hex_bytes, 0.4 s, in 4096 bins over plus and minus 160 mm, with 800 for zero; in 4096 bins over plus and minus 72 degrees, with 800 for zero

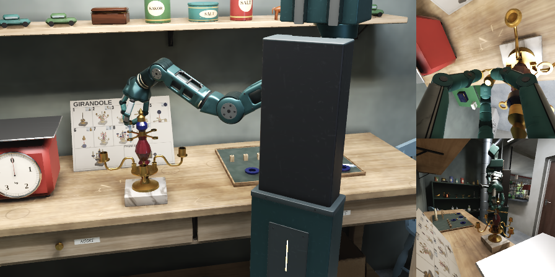R -286 480 1537, -35 93 10, 72 34 -61, 18, tips 0 -16 151, 16 9 152, -15 9 152. Base. Camera 761, 0 34 94, 100 1 0

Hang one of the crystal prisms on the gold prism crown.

80785A8E382585C7D9FA0800800800800800800800800800800800800
